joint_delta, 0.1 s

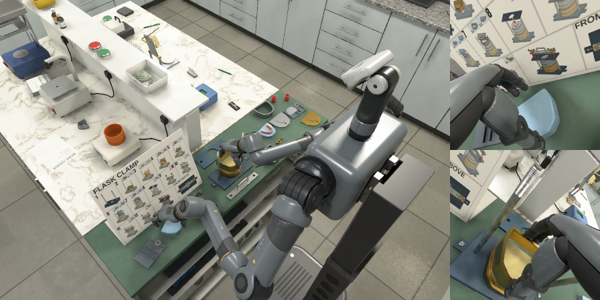R joints 26 15 -63 97 -6 -80 70, 498 54 995, 0 -1 -100, 100 4 0, 80, tips 17 -1 124, 28 95 125, 6 95 125, -17 95 121. L joints -16 48 -17 108 5 -56 64, 463 414 952, 0 0 -100, -88 -48 -1, 81, tips 16 3 124, 28 -95 125, 6 -95 125, -17 -95 121. Torso joints 868. Base. Camera -144 700 2180, 46 -44 -78, -69 -72 0

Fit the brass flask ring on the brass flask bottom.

R502504494496500506508485t501525501i499488501m500491500r500495500 L499500500500499500500500t500499500i500500500m500499500r500500500 B500500500
